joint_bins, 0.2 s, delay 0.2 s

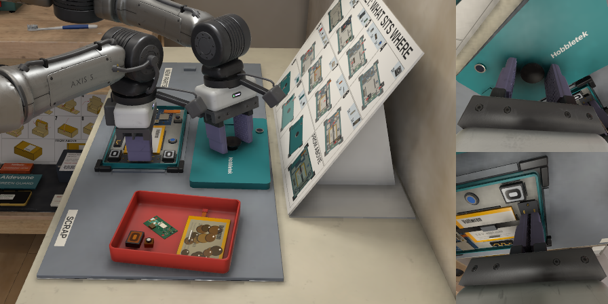R joints 86 5 -92 69 86 -86 55, 583 45 32, 0 0 -100, 16 -99 0, 3. L joints 85 10 -89 42 88 -77 -10, 727 107 36, 12 -10 -99, -66 -76 0, 46. Torso joints 280. Base. Camera 850 -691 518, -13 84 -53, 99 16 1

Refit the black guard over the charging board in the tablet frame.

128 128 128 128 128 128 127 48 128 128 128 128 128 128 128 16 128 128 128 128
